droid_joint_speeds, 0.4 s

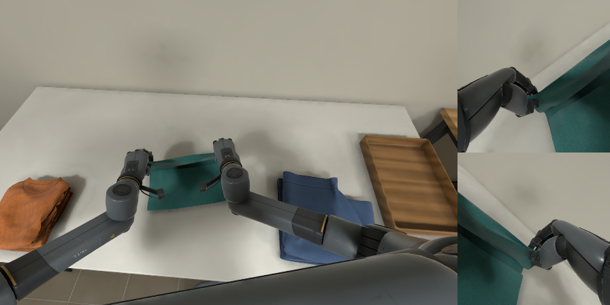R joints 12 25 -57 86 -46 -49 90, 557 -49 890, 46 0 -89, 89 5 46, 1, tips 17 44 121, 25 62 125, 6 61 125, -13 54 121. L joints 11 50 -57 94 -45 -39 105, 554 200 890, 45 0 -89, -89 4 -45, 2, tips 17 -43 121, 25 -61 125, 6 -61 125, -13 -54 121. Torso joints 807. Base. Head -9 56. Camera 120 -11 1550, 55 -9 -83, -16 -99 0

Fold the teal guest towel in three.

[-0.15, 0.04, -0.08, -0.10, -0.76, -0.04, 0.62, 1.00, 0.000, 0.000, 0.000, 0.000, 0.000, 0.000, 0.000, 0.000, 0.000, 0.000, 0.000, 0.000, -0.24, -0.06, 0.08, -0.11, -0.88, -0.11, 0.62, 1.00, 0.000, 0.000, 0.000, 0.000, 0.000, 0.000, 0.000, 0.000, 0.000, 0.000, 0.000, 0.000, -0.001, 0.000, 0.000, 0.000, 0.00, 0.00]
